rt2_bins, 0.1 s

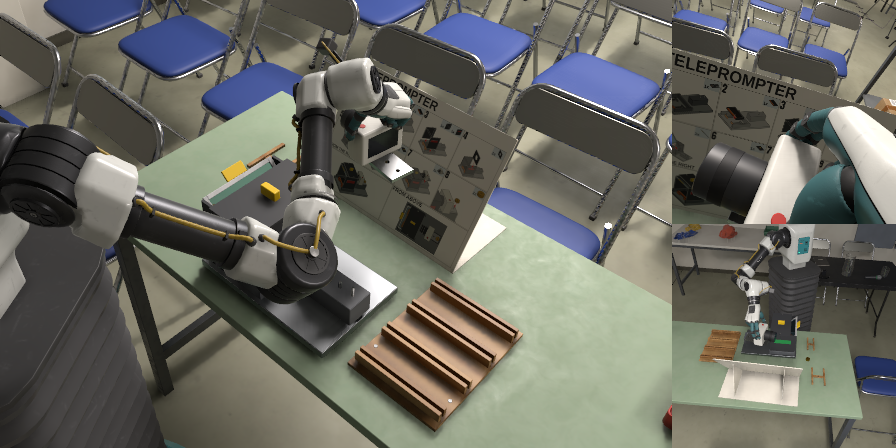R 519 -508 297, 28 23 -93, 73 -69 5, 95, tips 13 -9 122, 19 101 124, 2 100 125, -10 42 56, -22 42 51. Base. Camera -548 -636 1067, 71 13 -69, 19 -98 0

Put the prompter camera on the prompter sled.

0 128 128 128 128 128 128 44 128 128 128 128 128 128 128 128 128 128 128 128 128 128 128 117 129 119
